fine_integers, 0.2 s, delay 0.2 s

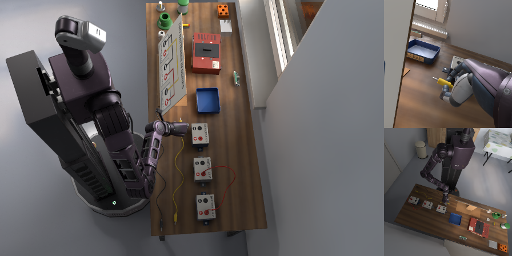R 360 -93 38, 27 35 -90, 87 -48 7, 2, tips 15 27 90, 16 45 92, 6 38 52, -9 35 47, -18 35 42. Base. Camera 57 -622 1503, 22 31 -92, 90 -43 7
36014,-9349,3763,-24892,-14975,-6349,200,1538,2665,9025,1576,4464,9182,570,3786,5198,-860,3506,4692,-1817,3465,4229,0,0,0

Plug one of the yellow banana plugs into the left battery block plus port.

36738,-10479,7781,-25578,-19295,-4132,0,1598,3994,8301,1879,3095,8241,571,3789,5190,-882,3499,4687,-1757,3389,4284,4,-1,-1
